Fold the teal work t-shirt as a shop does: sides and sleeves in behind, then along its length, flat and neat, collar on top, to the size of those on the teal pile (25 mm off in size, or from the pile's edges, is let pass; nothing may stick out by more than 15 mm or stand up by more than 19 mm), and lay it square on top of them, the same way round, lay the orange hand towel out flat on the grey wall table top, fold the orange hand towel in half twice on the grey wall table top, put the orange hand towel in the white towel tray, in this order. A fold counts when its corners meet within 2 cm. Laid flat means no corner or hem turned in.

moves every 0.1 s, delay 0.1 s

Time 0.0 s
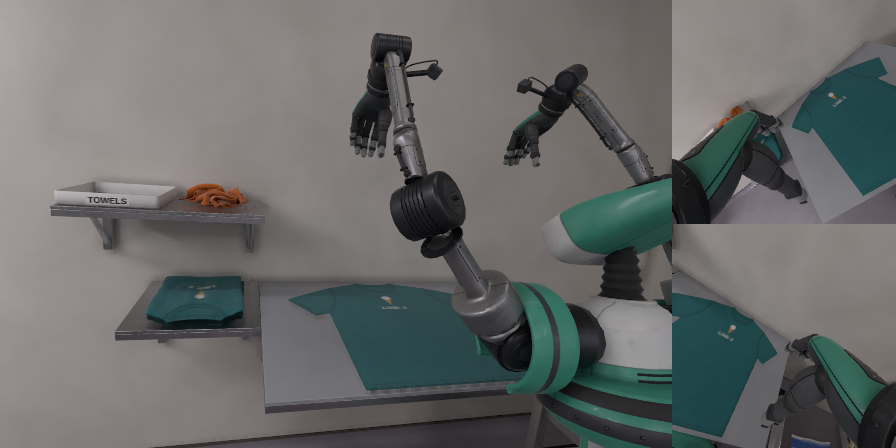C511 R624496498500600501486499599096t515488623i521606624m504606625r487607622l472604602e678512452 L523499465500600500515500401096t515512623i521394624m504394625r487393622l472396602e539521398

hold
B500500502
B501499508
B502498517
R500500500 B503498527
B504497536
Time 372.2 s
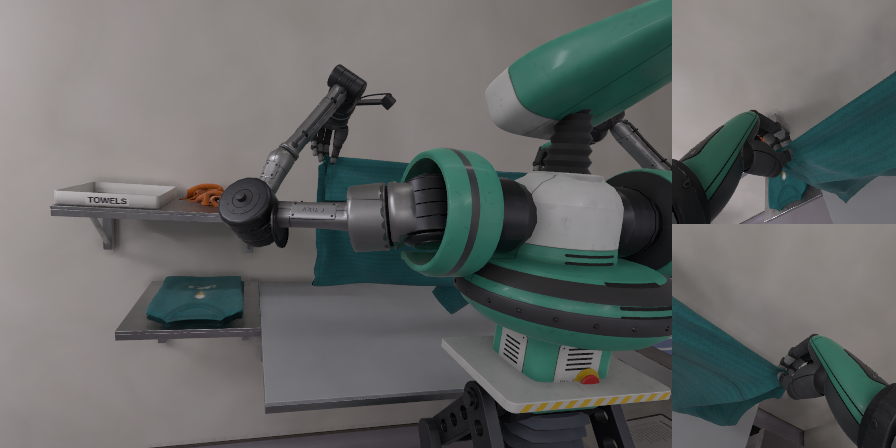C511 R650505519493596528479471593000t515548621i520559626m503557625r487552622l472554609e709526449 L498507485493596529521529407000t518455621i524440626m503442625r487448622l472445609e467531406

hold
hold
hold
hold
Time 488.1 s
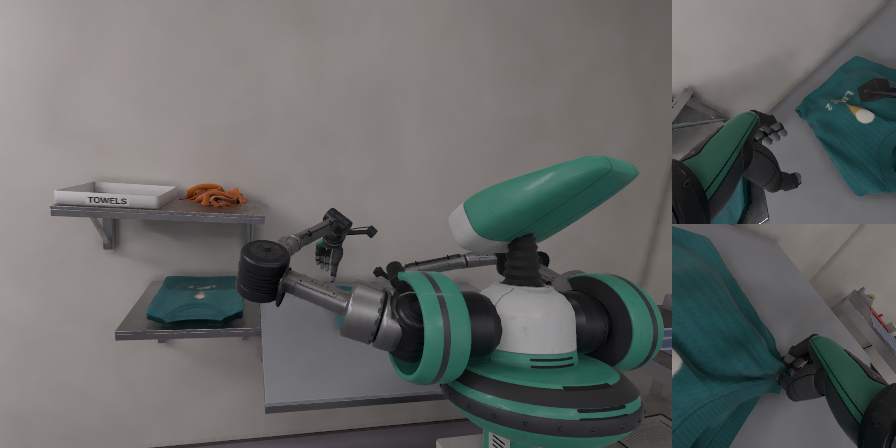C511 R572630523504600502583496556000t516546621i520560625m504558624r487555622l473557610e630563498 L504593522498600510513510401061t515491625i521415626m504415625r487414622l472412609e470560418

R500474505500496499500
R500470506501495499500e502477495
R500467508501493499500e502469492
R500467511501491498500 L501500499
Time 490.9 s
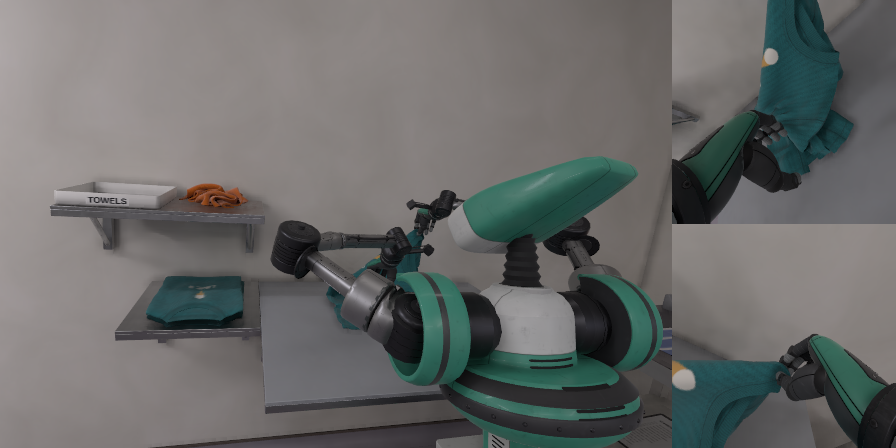C511 R582565578496591542492458591000t518547621i522560625m504557624r487554622l473556610e659542492 L547606521500600502521502402061t515491625i521415626m504415625r487414622l472412609e483554443

R510494521504491501500 L535512506e524498525
R508497517503493501500 L529511504499500499500e521500521
R505497512503495501500 L520506504
R504499507 L513504502
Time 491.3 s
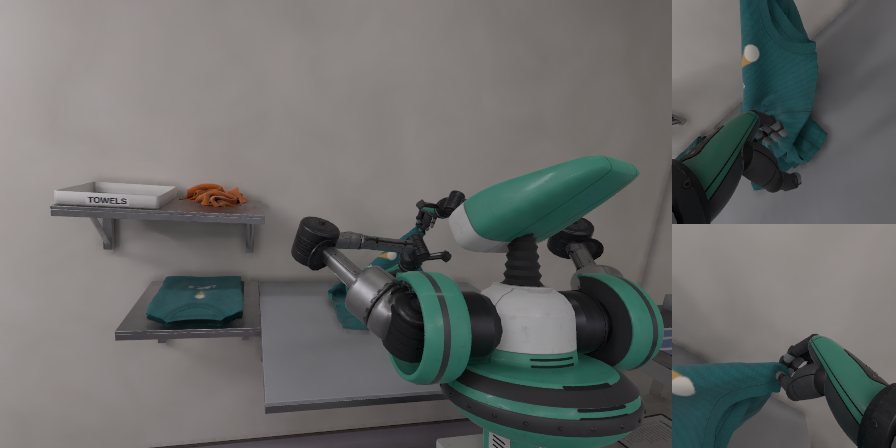C511 R586563587491589545482454587000t518547621i522560625m504557624r487554622l473556610e662544493 L560611524500600500522500402061t515491625i521415626m504415625r487414622l472412609e492553454

L506502501500500500500
hold
hold
hold
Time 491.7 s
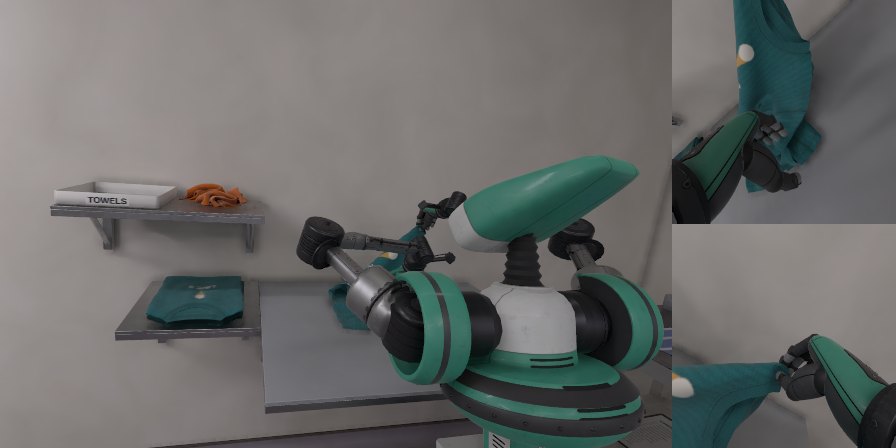C511 R586563588490588546481453586000t518547621i522560625m504557624r487554622l473556610e663545493 L562612524500600500522500402061t515491625i521415626m504415625r487414622l472412609e495553456

L500499499
R500499500500499500500
hold
L500499499
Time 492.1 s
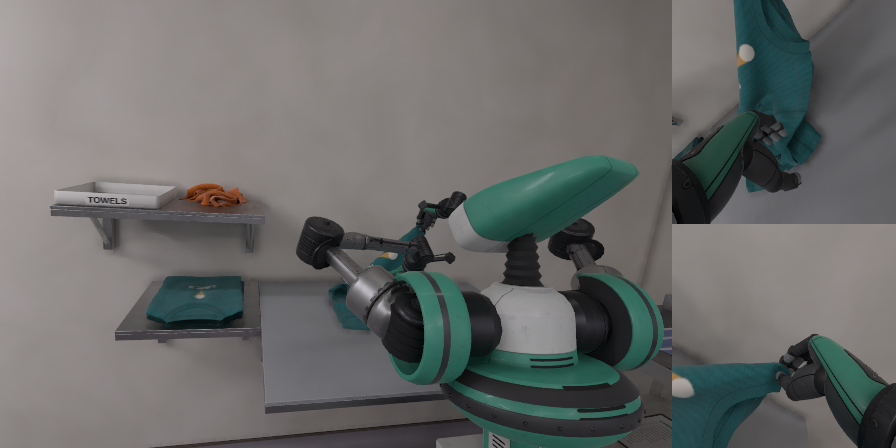C511 R586563588489588546480453586000t518547621i522560625m504557624r487554622l473556610e663545493 L562612524500600500522500402061t515491625i521415626m504415625r487414622l472412609e495553456

hold
hold
hold
hold
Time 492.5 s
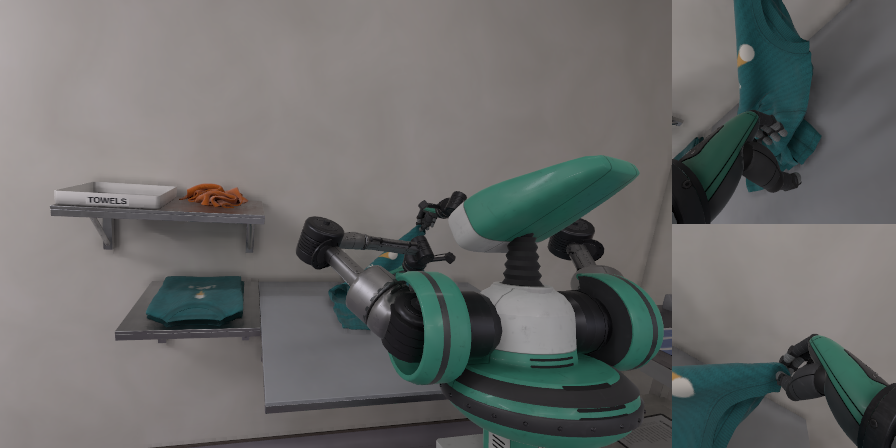C511 R586563588489588546480453586000t518547621i522560625m504557624r487554622l473556610e663545493 L562612524500600500522500402061t515491625i521415626m504415625r487414622l472412609e495553456

hold
hold
hold
hold
hold
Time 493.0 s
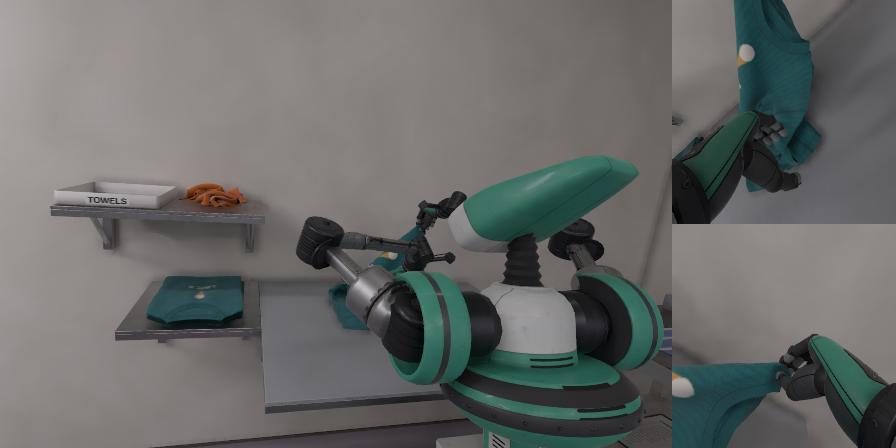C511 R586563588489588546480453586000t518547621i522560625m504557624r487554622l473556610e663545493 L562612524500600500522500402061t515491625i521415626m504415625r487414622l472412609e495553456

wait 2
L500500500500501500500
L501502500500502500500t500499500i500501500m500501500r500501500l500501500
L502505501500503500500t501497500i500502500
L503508502500505500500t500499500m500502500r500502500l500502500
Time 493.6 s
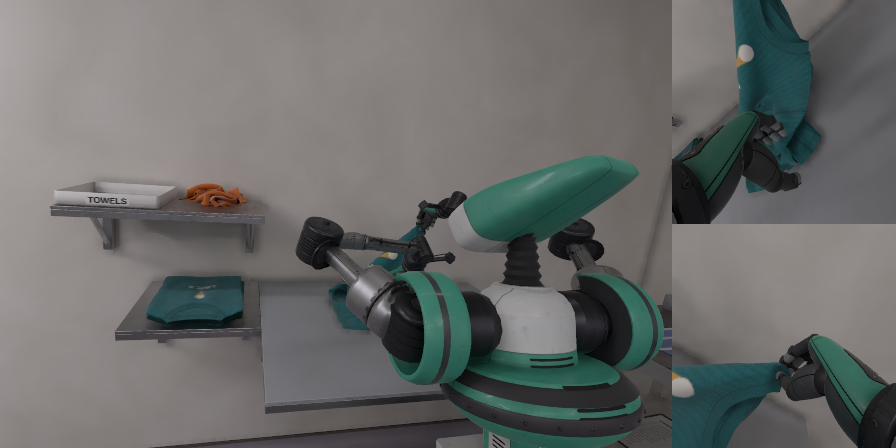C511 R586563588489588546480453586000t518547621i522560625m504557624r487554622l473556610e663545493 L563612524500600500521500402061t515491625i521415626m504415625r487414622l472412609e495553456

L504511503500506500500t500498500
L505514504500507500500t500493500i500504500m500503500r500502500l500502500
L505516506499506500500t500500499i500501500m500501500
L504517508500505500500t500495500i500504500m500502500r500502500l500502500
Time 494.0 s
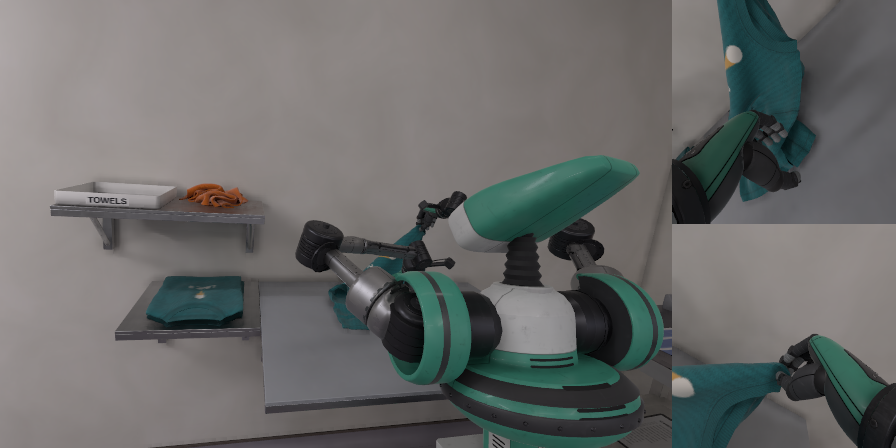C511 R586563588489588546480453586000t518547621i522561625m504557624r487554622l473556610e663545493 L564616525500600499513499401056t515488625i521417626m504417626r488416622l472415609e495556457

L504518509500503500500t500501500i500500499
L504519509500502500500i500501500r500502500
L502518513m500501500l500501500e507507507
L501517516e508506507
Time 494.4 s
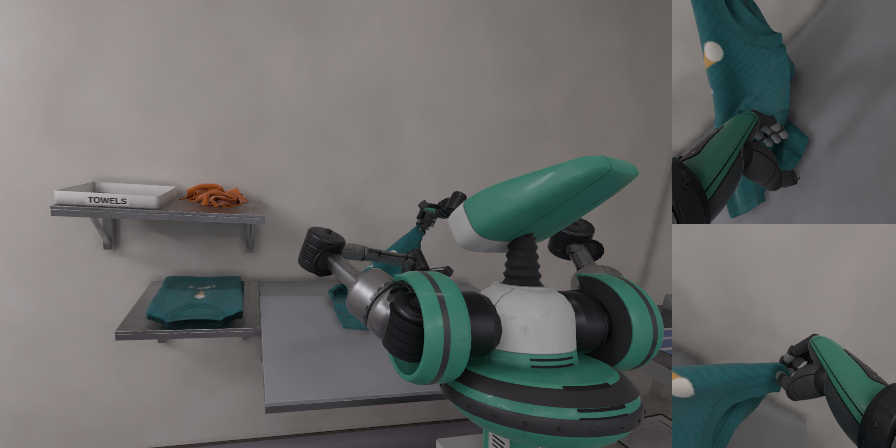C511 R586563588489588546480453586000t518547621i522561625m504557624r487554622l473556610e663545493 L566624529500600498508498400052t515486625i521420625m504419626r488418622l473417609e497560460

L500511516
L499506515
L499501512
L499500508
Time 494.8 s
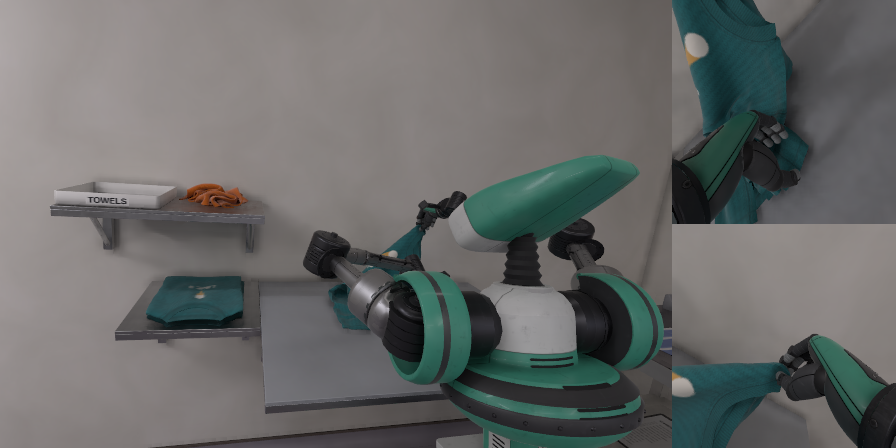C511 R586563588489588546480453586000t518547621i522561625m504557624r487554622l473556610e663545493 L565629536500600498508498400052t515487625i521420625m504419626r488419622l473417609e500562462

hold
hold
hold
L500500500
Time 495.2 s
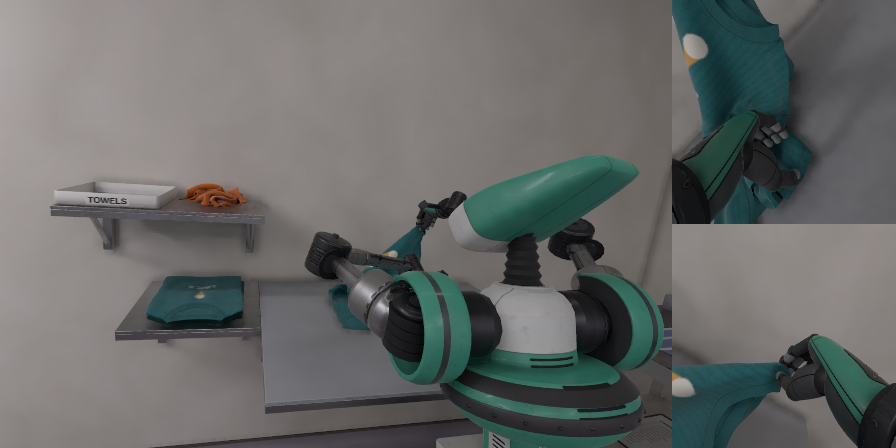C511 R586563588489588546480453586000t518547621i522561625m504557624r487554622l473556610e663545493 L565629538500600499508499400052t515487625i521420625m504419626r488419622l473417609e500563463

L500501500
L500502500
L500503500
L500504500
L500504499
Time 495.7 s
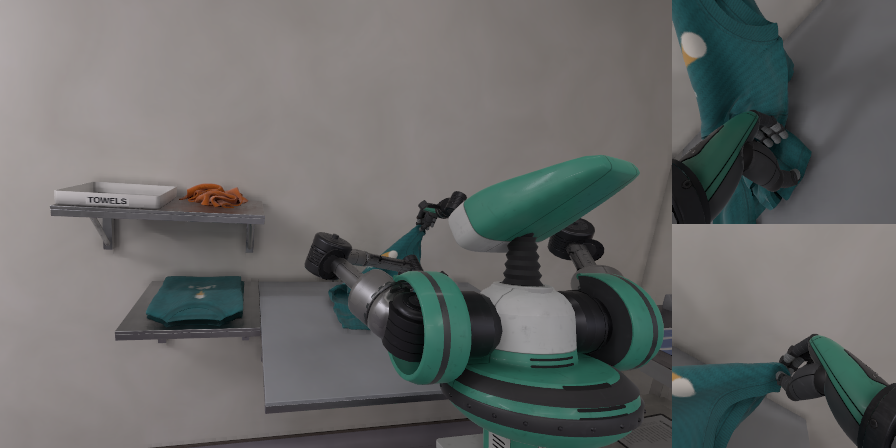C511 R586563588489588546480453586000t518547621i522561625m504557624r487554622l473556610e663545493 L565630538500600499508499400052t515487625i521420625m504419626r488419622l473417609e500563463

L500503499
L500503500
L500504500
L500504499
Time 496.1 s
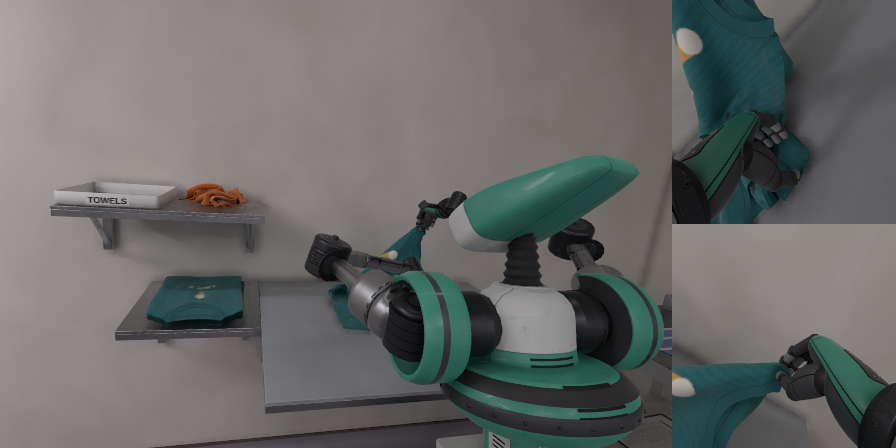C511 R586563588489588546480453586000t518547621i522561625m504557624r487554622l473556610e663545493 L565632538500600499508499400052t515487625i521420625m504419626r488419622l473417609e501564463

L500504499
L500504499
hold
L500504499
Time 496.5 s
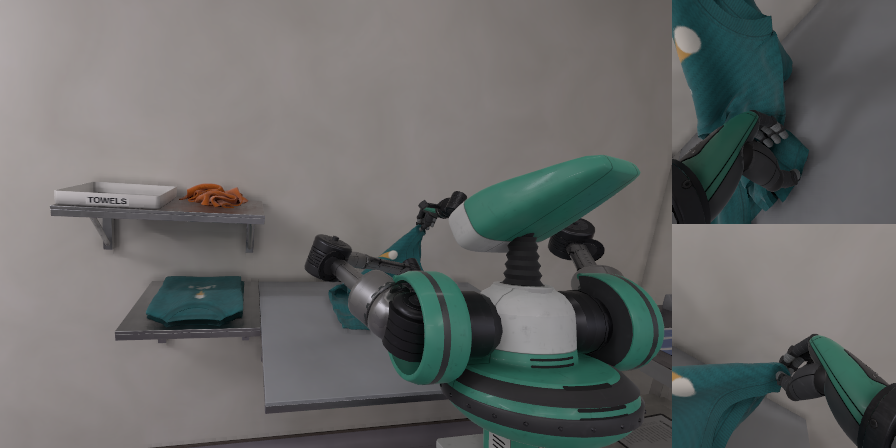C511 R586563588489588546480453586000t518547621i522561625m504557624r487554622l473556610e663545493 L565632538500600500508500400052t515487625i521420625m504420625r488419622l473417609e501564463

hold
hold
L500504499i500499500
hold
hold
Lm501500501
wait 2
L500504499500500500500t500500499
L500504499502500500500
L500504498503500500500m500499501
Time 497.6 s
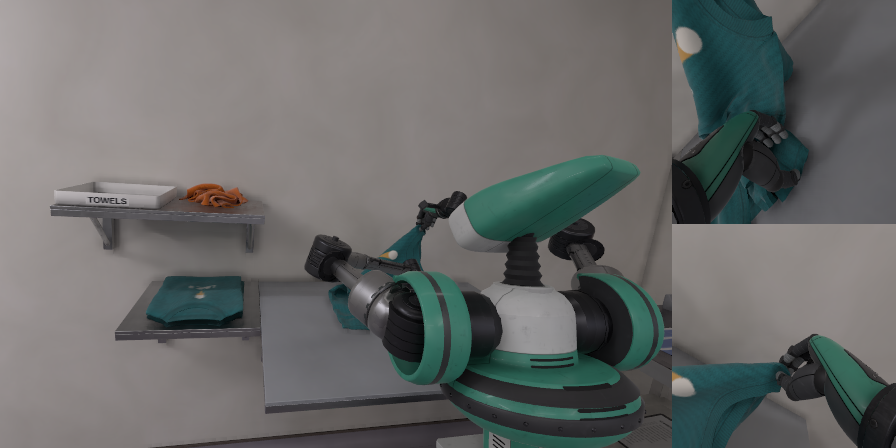C511 R586563588489588546480453586000t518547621i522561625m504557624r487554622l473556610e663545493 L565632538500600501508501400052t515487624i521420625m504420625r488419622l473417609e500564463

hold
L500504499
L500505500m500499500
Lt501497501i500501500m500501500r500505500l500505500
R500500500 Lt501490500i500505500m500503500r500506500l500506500
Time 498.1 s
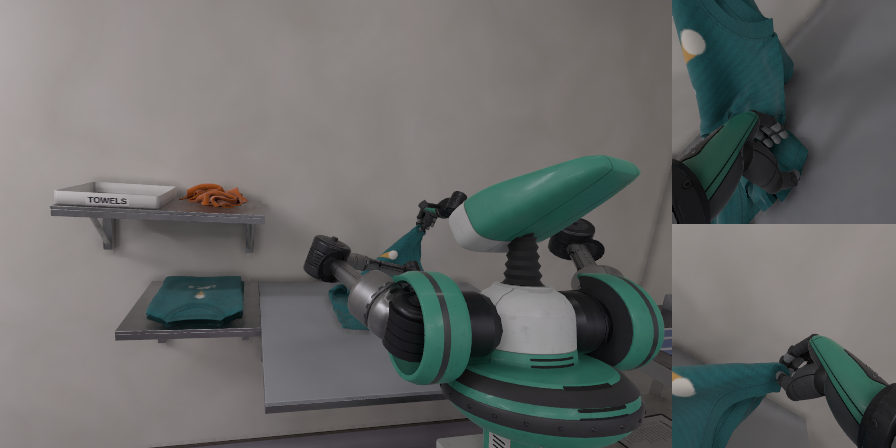C511 R586563588489588546480453586000t518547621i522561625m504557624r487554622l473556610e663545493 L565633538500600504508504400052t514487624i521420625m504420625r488419622l473418609e500565463

Lt501484499i500508499m500505499
Lt502482498i500509499m500506499r500504500l500503500
L500504499t502482496i500511498m500507499r500505500l500504500
Lt501490498i500507499m500506500r500506500l500505500
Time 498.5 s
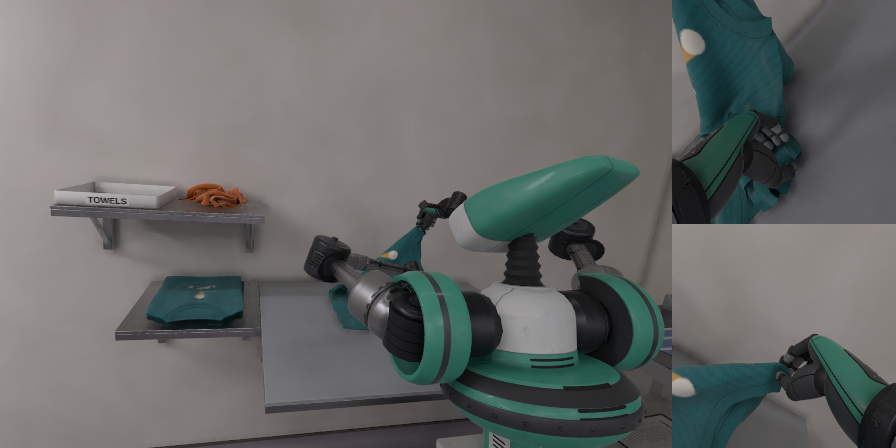C511 R586563588489588546480453586000t518547621i522561625m504557624r487554622l473556610e663545493 L565633538500600503508503400031t516472623i521427625m504425624r488426622l472424609e500565463

Li500506499m500506500r500506500l500506500
L499504499t499502501i500502500r500506500l500505500
Lt499504502i500500501l500504500
Lt499505502m500501501r500504500l500503500
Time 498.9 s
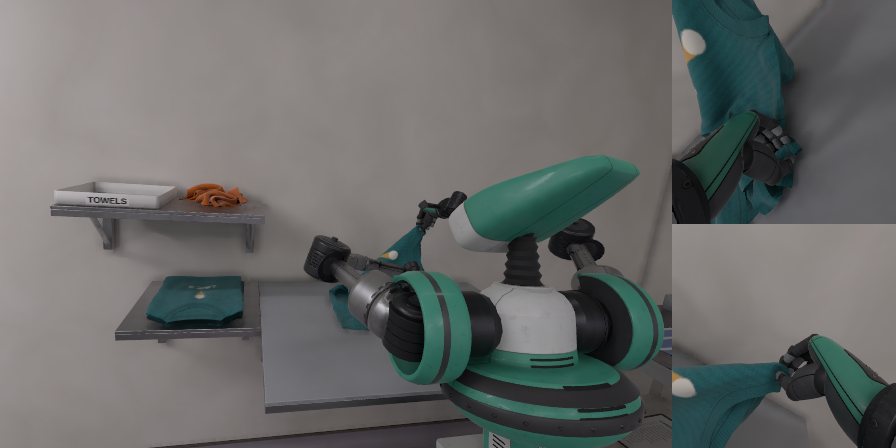C511 R586563588489588546480453586000t518547621i522561625m504557624r487554622l473556610e663545493 L565633538500600504508504400019t516466622i521434624m504431624r488432622l472430609e500565463

L500505499t499505502m500501501l500503500
Lr500503500
Lt500504501i500499501
Lt500505501i500498501m500500501r500499500l500498500
L499505498t500503501m500499501r500499500l500499500
Lt500497500i500501500m500500501r500501500l500501500
L499505499t501490498i500504499m500502500
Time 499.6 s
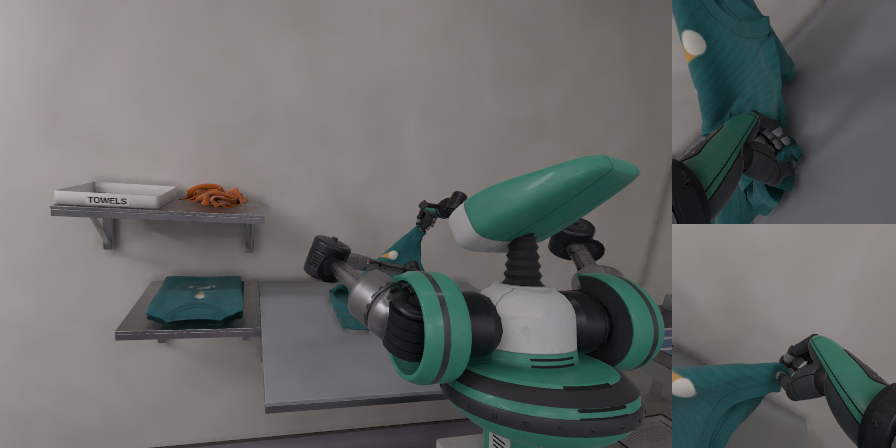C511 R586563588489588546480453586000t518547621i522561625m504557624r487554622l473556610e663545493 L565633538500600504508504400023t515470623i521433625m504431625r488434622l472432609e500565463

Lt501483495i500509498m500505499r500502500
Lt503475490i500514496m500508498r500502500l500502500
Lt502478490i499513496m500508498r500503500
Lt502481491i499513495m500507498l500502500
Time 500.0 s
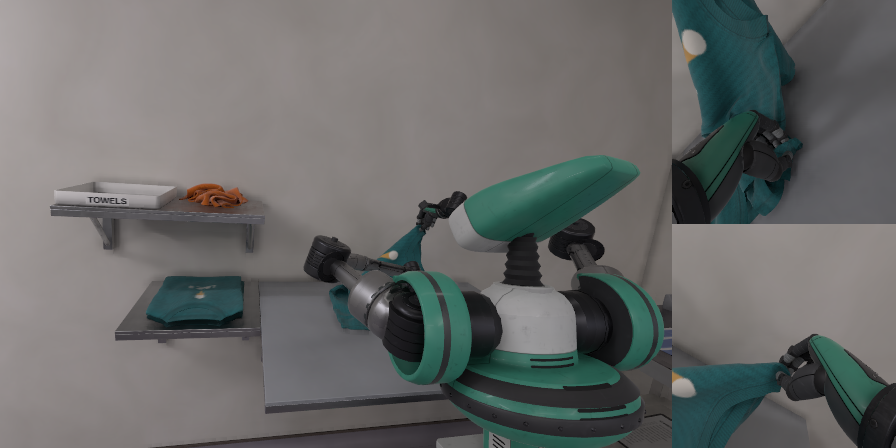C511 R586563588489588546480453586000t518547621i522561625m504557624r487554622l473556610e663545493 L565633538500600504508504400005t517457620i521438624m504435624r488436622l472435609e500565463

Lt502482491i499514495m500506498r500503499l500502500
Lm501506498r500503499l500502500
Lt502481491i500515495l500502500
L500505499m501507498r500503500
Ll500502500
Lt502481491i499516495
Lm500507498r500502500
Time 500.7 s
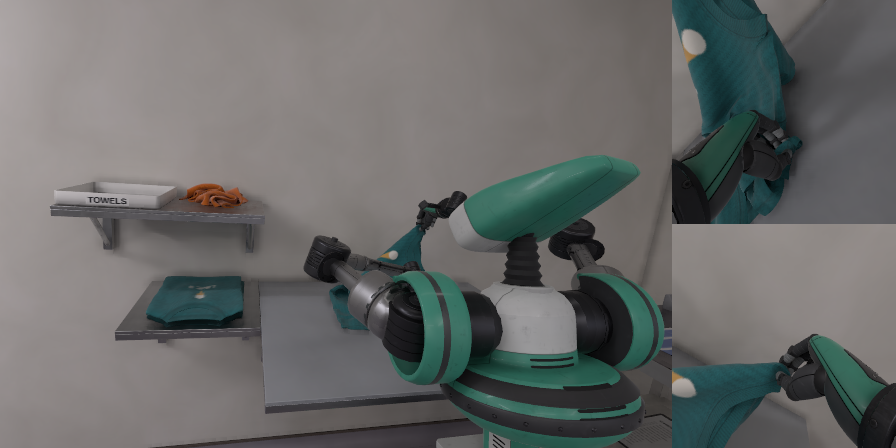C511 R586563588489588546480453586000t518547621i522561625m504557624r487554622l473556610e663545493 L565633538500600504508504400003t517456620i522438625m504437624r487439622l472439609e500565463

L500505498t502480490
Li499517494m500508498r500503500l500501500
Lt502479490
Ll500501500
Lr500503499l500501500
Lt502478489i498518493m501509497l500502500
hold
L500504499
R501498500 L499502499
R501496500 L499497498m500508497
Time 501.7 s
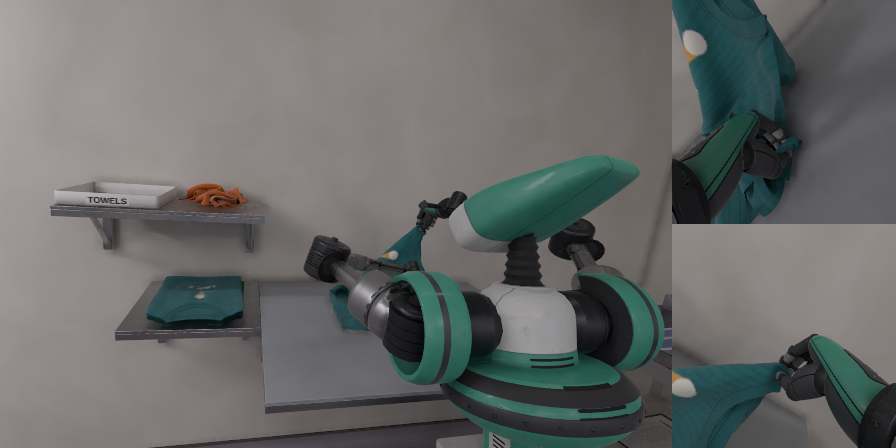C511 R586563588489588546480453586000t518547621i522561625m504557624r487554622l473556610e663545493 L565633538500600504508504400002t517456621i520438625m504439624r487441622l472442609e500565463

R502493500 L499491497
R503491499 L498482497499499500500i500519493m500508497
R506489497501501500500 L497475496r500502500
R508488496 L496470495500499500500
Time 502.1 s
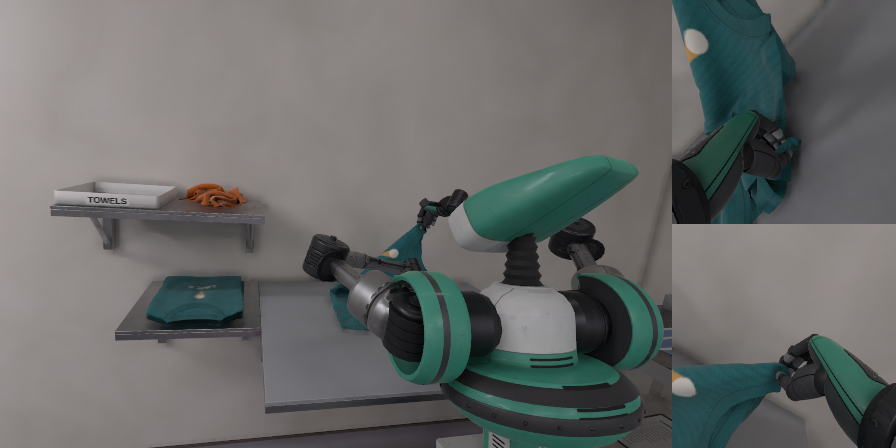C511 R587561588489588546480453586000t518547621i522561625m504557624r487554622l473556610e663544492 L565629537500600503508503400002t517456621i520438625m504439624r487442622l472442609e499563462

R510487496 L495469493500499500500t502477488l500501500e494484492
R512488495 L492467493501498500500i499519493
R514488493499500500500 L488467491501498500500
R517488491 L485467490501498500500m500508497r501502499
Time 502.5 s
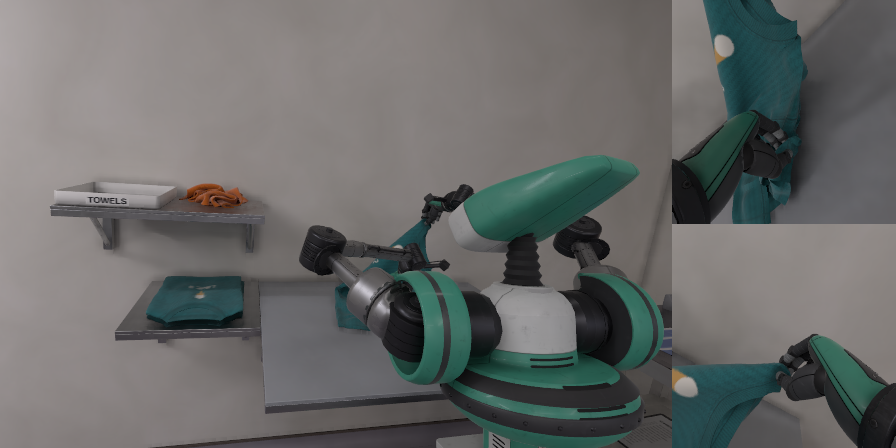C511 R591556587490588547481452586000t518547621i522561625m504557624r487554622l473556610e666543491 L563617535500600504510504401002t517456621i521438625m504440625r487443622l472442609e497558459

R517487489498499500500 L482467489502497500500
R519488489 L480468488502497501500
R520490488498500500500 L479469488502497501500t502476488i498520493e484487479
R521491487498500500500e518497490 L478469488502498501500e486488478
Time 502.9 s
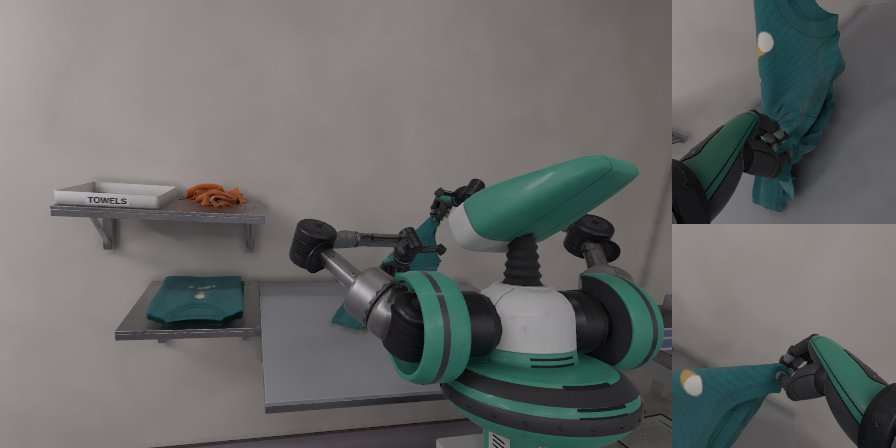C511 R598551583490589545480454586000t518547621i522561625m504557624r487554622l473556610e673542488 L556604530500600506514506401002t517456621i522438626m503440625r488443622l472443609e491554452

R521493486e518497489 L478470488503498500500m501509496r500502500l500501500e485491478
R520494485498500499500 L477471488502498501500t503475487i499521492r500503500
R520498484 L478473488502498501500
R520498483497500500500 L478474489502498501500
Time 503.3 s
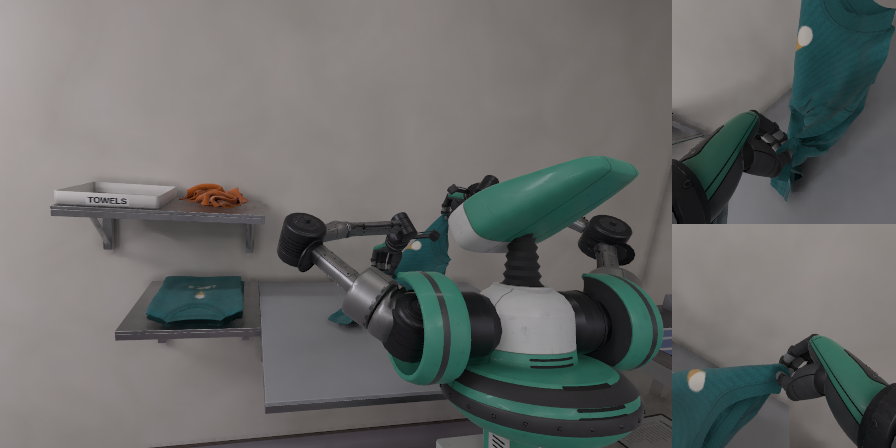C511 R606549577490590543480456587000t518547621i522561625m504557624r487554622l473556610e680541484 L547592525499599510517510402002t516456622i520438626m504440625r488443622l472443609e485550443

R520500481497500500500 L478475489502498500500
R520500479497500499500 L478475489502498500500
R521501477497500499500 L477476489502498501500
R522501476497500499500 L476477489502498501500
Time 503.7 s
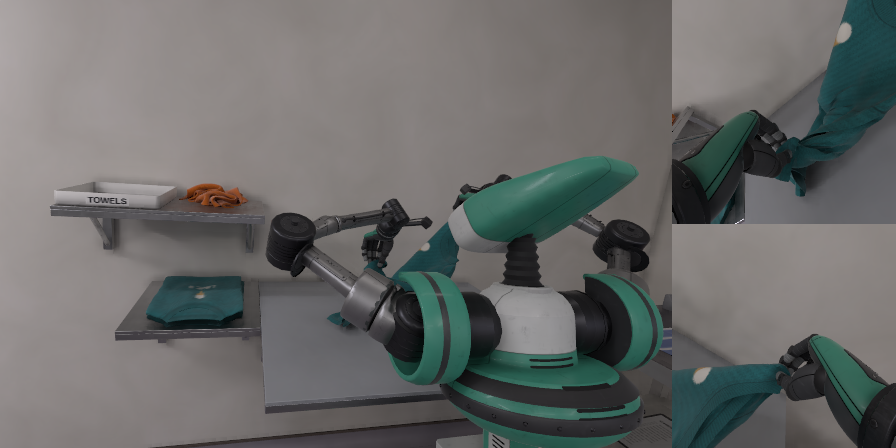C511 R615549570491591540480458589000t518547621i522561625m504557624r487554622l473556610e688543480 L538582521498599513519513403001t516456622i518438626m504440625r488444623l472444609e480549435

R522501475497500500500 L475478489502499501500e490500479
R521501474497500500500 L475478488502499501500e490500478
R521502473496500499500 L475478488502499501500e491501479
R521502472496500499500 L474480488502498501500
